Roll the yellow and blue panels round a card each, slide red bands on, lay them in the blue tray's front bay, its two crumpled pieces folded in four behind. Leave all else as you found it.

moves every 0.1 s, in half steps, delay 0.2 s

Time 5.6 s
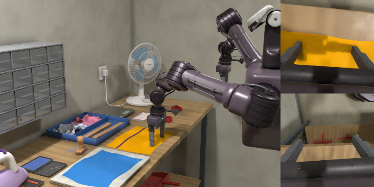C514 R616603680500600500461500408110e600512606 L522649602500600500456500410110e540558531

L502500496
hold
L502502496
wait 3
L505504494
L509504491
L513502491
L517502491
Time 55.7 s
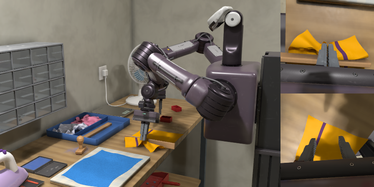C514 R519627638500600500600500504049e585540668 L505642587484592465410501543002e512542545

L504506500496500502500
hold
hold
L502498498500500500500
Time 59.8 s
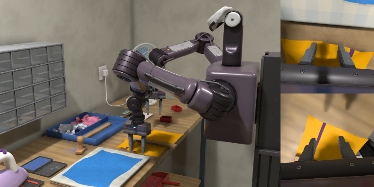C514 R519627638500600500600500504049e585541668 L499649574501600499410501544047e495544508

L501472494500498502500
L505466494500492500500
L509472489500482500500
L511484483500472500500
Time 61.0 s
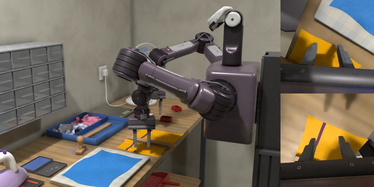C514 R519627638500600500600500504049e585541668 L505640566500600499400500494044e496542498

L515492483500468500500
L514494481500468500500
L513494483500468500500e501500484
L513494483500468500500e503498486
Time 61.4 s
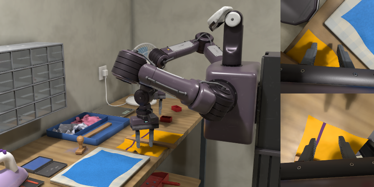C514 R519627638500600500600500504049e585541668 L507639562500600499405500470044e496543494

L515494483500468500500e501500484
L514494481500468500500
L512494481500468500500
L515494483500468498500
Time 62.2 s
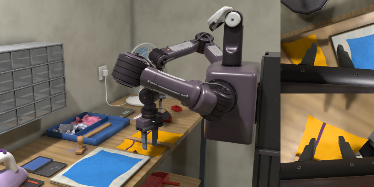C514 R519627638500600500600500504049e585541668 L512636556501600500429500430044e496544487

hold
hold
hold
R499500494500496500500
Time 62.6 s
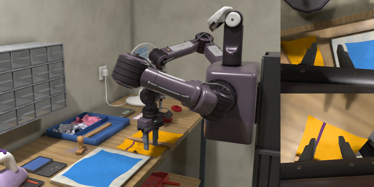C514 R519627638500600500600500504049e585541668 L513636555501600500432500427044e496545487

R499500488500490500500
R494502480500482500500
R491506471500476500500
R487508463500472500500
R487508459500466500497
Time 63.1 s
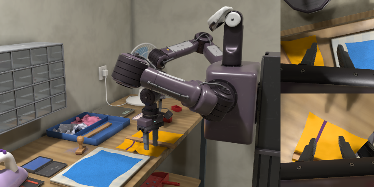C514 R518628635500600500599500514049e582540667 L513636555501600500432500427044e496545487

R487508459500464500500
R487508459500466502500
R487508459500466502500
R487508459500464500500e466490475
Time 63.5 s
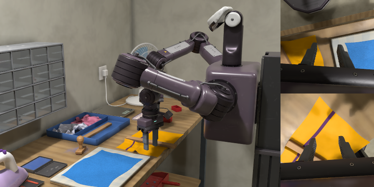C514 R515630626500600500592500538046e575539663 L513636555501600500432500427044e496545487

R485508459500464500500
R487508459500466500500
R486510457500466500500
R486512457500466502497
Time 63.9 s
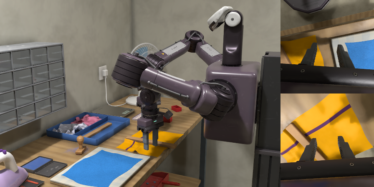C514 R511632618500600500579500562046e568538658 L513636555501600500432500427044e496544487

R484516455498464502500
R484520453500466500496
R486522455500470500500
R489520461500474500500
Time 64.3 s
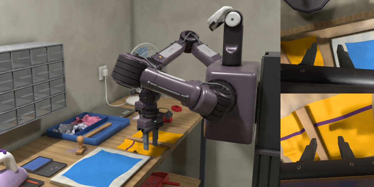C514 R508635608500600500560500580046e560538651 L513636555501600500432500427044e496544487

R492512475500480500500
R495506484500488502500e489498485
R499502494e495498492
Re498502498
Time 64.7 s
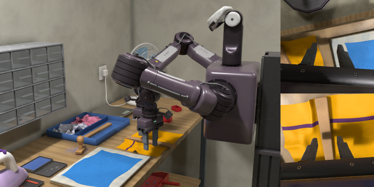C514 R505639600500600500545499590042e555539646 L513636555501600500432500427044e496544487

R502500500498500500500 L502498500
hold
R502500500
R502506500
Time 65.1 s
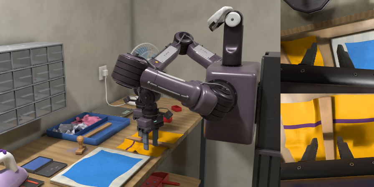C514 R505639600500600500544500590042e555539647 L513636555501600500432500427044e496544487

R504516500500500500497
R504526502
R502534502
R502530502
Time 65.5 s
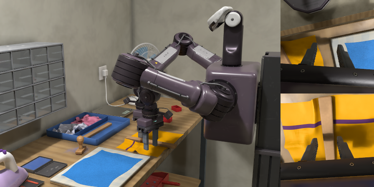C514 R505642600500600500544500590042e554541647 L513636555501600500432500427044e496544487

R504520502
R502510502
R502502500
hold
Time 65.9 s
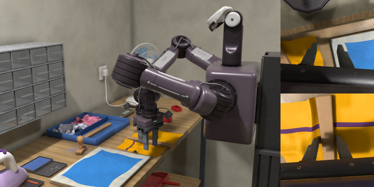C514 R505648600500600500544500590039e553544647 L513636555501600500432500427044e496544487

hold
hold
hold
R502498502
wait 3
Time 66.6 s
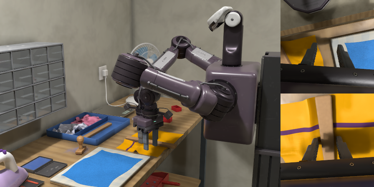C514 R505648601500600500544500590039e553544647 L513636555501600500432500427044e496544487

R502500500500500500496
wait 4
R502498500500500500496
hold
R502498500500500500496
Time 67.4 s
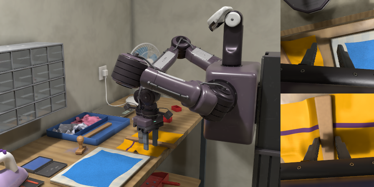C514 R505648601500600500544500590031e553544647 L513636555501600500432500427044e496544487

hold
R502498500500500500496
hold
R502498500500500502496
hold
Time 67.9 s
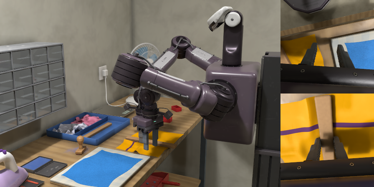C514 R505648601500600500544500590027e553544647 L513636555501600500432500427044e496544487

R502500500500500500500
hold
hold
hold
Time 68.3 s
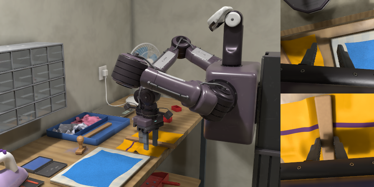C514 R505648601500600500544500590027e553544647 L513636555501600500432500427044e496544487

R499496494
R497494488
R495496484
R493498483
R492498481
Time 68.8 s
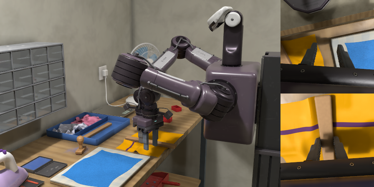C514 R504647599500600500544500590027e552544646 L513636555501600500432500427044e496544487

R494498480
R495500484e488498481
R495502488
R497502492
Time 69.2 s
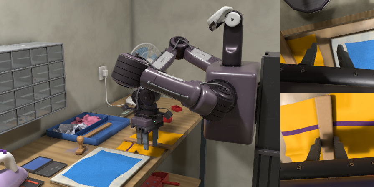C514 R503647595500600500543500590027e549544642 L513636555501600500432500427044e496544487

hold
hold
hold
hold
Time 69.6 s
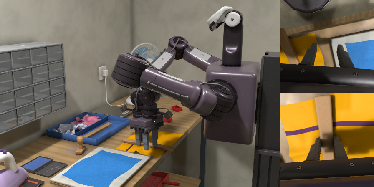C514 R502648594500600500544500590027e549544641 L513636555501600500432500427044e496544487

R504498502500500500511
hold
R502498500
hold
hold
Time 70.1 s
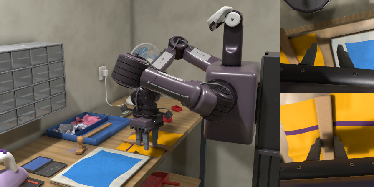C514 R502648594500600500544500590030e549544641 L513636555501600500432500427044e496544487

R502500500
hold
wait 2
R502490500 L504500504
R502482500500500500503 L505502508
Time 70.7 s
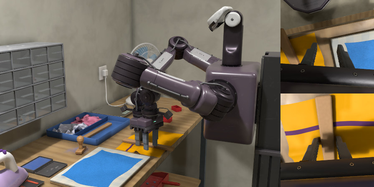C514 R502648594500600500544500590038e549544641 L513636555501600500432500427044e496544487

R498472498 L507506513500498500500
R490468497 L512510519500496500500
R473478490 L514514525500496502500
R459492485 L514518529500496502500e495502541
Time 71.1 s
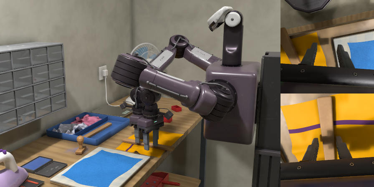C514 R501643593500600500543500590041e550541641 L514638558501600500433500426044e495545490

R450500482 L515518531500494500500e496504543
R450502482 L515516531
R452502482 L514514527500496500500e489528535
R456502484500500502503 L512512521e484546521
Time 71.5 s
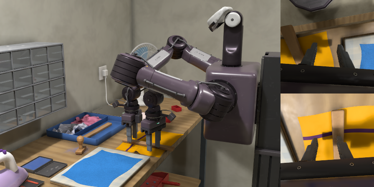C514 R490642590500600500544500590041e545543633 L517642564501600500435500424044e494546500

R469500487 L509508513502498500500e487544511
R483500491 L507504507e493530507
R494500497 L504500504500498500500e496516504
hold
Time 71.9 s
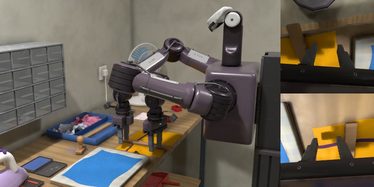C514 R483643587500600500544500590041e541545626 L518644568501600500437501422044e492554503

hold
hold
L502500500
R502498500
hold
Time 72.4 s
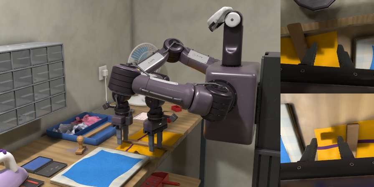C514 R482643586500600500544500590044e541545626 L518644568501600500437500422044e491555503

hold
hold
hold
L502498502
L502498504
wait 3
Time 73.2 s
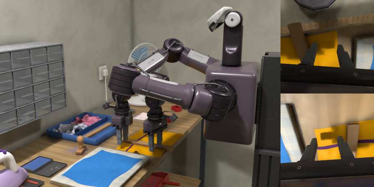C514 R482643586500600500544500590044e541545626 L518644568501600500437500422044e491555504

R502504500 L504504500
R502510500 L504510500e496516502
R504518500 L506516499e494526504
R504522500 L508520499e494526504
R504520498 L508516501e497520506
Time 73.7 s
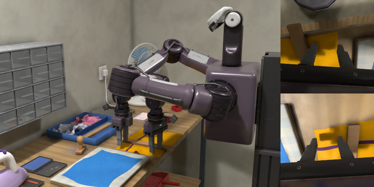C514 R482645586500600500544500590044e541546626 L519646568501600500437500422044e491558504

R504514498 L504510500
L502504500
hold
hold
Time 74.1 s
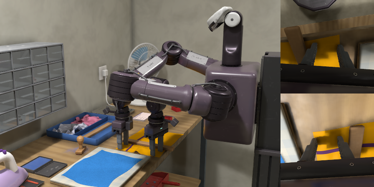C514 R483649586500600500544500590044e540548626 L519649568501600500437500422044e490560505

R502500500 L502500500
R502502500 L502502500
hold
R502502502
R502504502
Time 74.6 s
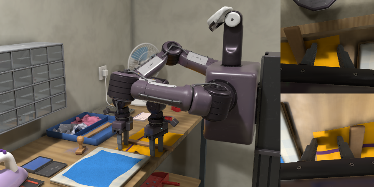C514 R483649586500600500544500590044e540548626 L519649568501600500437500422044e490560505

L504504500
hold
R502506500
R502506500500500500490 L502504500500500500490
R502506502500500500490 L502502500500500500490
R502504502500500500490 L502502500500500500490
L502504500
R502506500 L502504500500500498490
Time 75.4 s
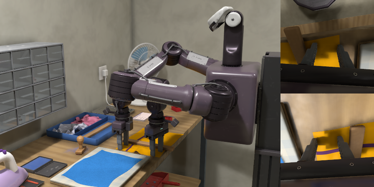C514 R483649586500600500544500590044e539549625 L519649568500600500437500422040e490560505

R504506500500500500490 L502502500500500498490
R504504500500500500490 L502502500500500500490
R504504500500500500490 L504504500500500500490
R504506500500500500490 L504504500500500500490
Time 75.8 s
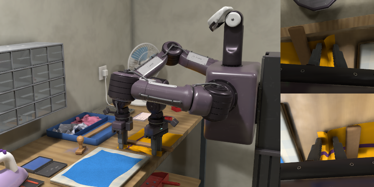C514 R482649586500600500544500590025e540549625 L519649568501600500437500422020e490560505

R504506500500500500493 L504502500500500500493
R504504500500498500493 L502504500500500500495
R504504500500498500495
R502506500
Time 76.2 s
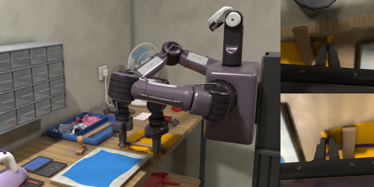C514 R483649586500600501543500590006e539549625 L520649569500600500437500422002e490561505

hold
hold
hold
hold
hold
hold
hold
hold
hold
hold
R502504500
hold
R502506500
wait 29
R504498502496500500500 L502498500496504500500
R504492504494502502500 L502490502494508502500e508476523
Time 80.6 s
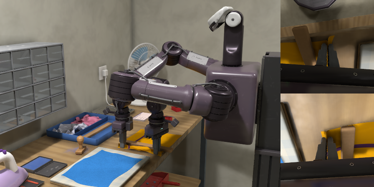C514 R483649586500600501543500590002e539549625 L520649568500600500437501422002e490561505

R507484507492502503500 L505484508492510505500e511464531
R509478509492500503500 L509480507492510505500e513466533
R509480511492500505500 L509482509492508503500e515468535
R509484511490500505500 L507484511490508503500e515470539
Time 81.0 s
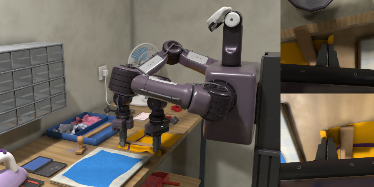C514 R483646587498600495544505590002e542547631 L520646569498600495432495427002e492554510

R507488511488500505500 L507486513488506505500e518474545
R507490513488500505500 L509490515488504505500e522474548
R509492515488500505500 L509492515488504505500e524476550
R511494515489500507500 L509494515489502507500e524480550
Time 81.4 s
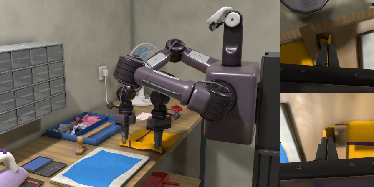C514 R484644590495599488544514589002e546547639 L521643572495599487429487431002e496548520

R511498515487500507500 L509498513487500507500e527488554
R509500515485500507500 L509500513487500507500
R509502515485500507500 L509502515487502507500
R509502513487500507500 L509504513487502507500e535492553
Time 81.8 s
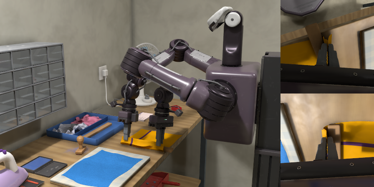C514 R486643594490597478543525587002e552548649 L523643576490597477429477433002e502545531

R509504511488500505500 L509506511488500505500e536488547
R507504507492500505500 L507506509492500505500e529492536
R504504504496500502500 L504504504e516498519
hold
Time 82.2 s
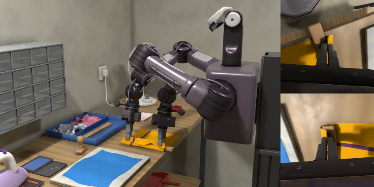C514 R488644597485594469541534585002e558551656 L525644579485594469430468436002e509543541

hold
hold
hold
hold
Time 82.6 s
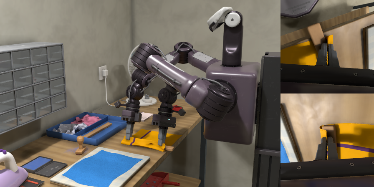C514 R488644597485594469541534584002e558551657 L525644579485594469430468436002e510543542

hold
L500498496
hold
hold
hold
